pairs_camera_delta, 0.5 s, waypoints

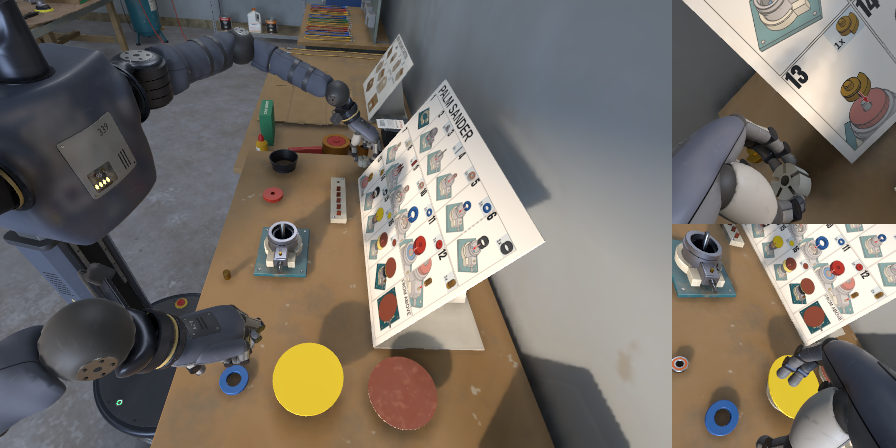R -169 194 507, -6 71 70, 78 -40 47, 60, tips 15 9 124, 24 84 126, 6 84 125, -10 40 66, -22 39 59. L 91 -212 1095, -6 71 70, -98 -19 10, 29, tips 15 -24 124, 24 -68 125, 6 -69 125, -10 -40 62, -21 -40 56. Base. Camera 656, 6 -71 -70

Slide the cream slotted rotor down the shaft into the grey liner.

R: position x=+0 y=+0 z=+0 rotation rx=+0.1 ry=+0.0 rz=+0.0 thumb thumb_x=+0 thumb_y=+0 thumb_z=+0 index index_x=+0 index_y=+0 index_z=+0 middle middle_x=+0 middle_y=+0 middle_z=+0 ring ring_x=+0 ring_y=+0 ring_z=+0 little little_x=+0 little_y=+0 little_z=-1 | L: position x=-45 y=+11 z=-102 rotation rx=-0.8 ry=+9.6 rz=+9.5 grip=-15 thumb thumb_x=+1 thumb_y=-14 thumb_z=-3 index index_x=-1 index_y=+7 index_z=-2 middle middle_x=+0 middle_y=+7 middle_z=-2 ring ring_x=+0 ring_y=+0 ring_z=-3 little little_x=+0 little_y=+0 little_z=-2 | base forward=+0 left=+0 turn_left=+0.0
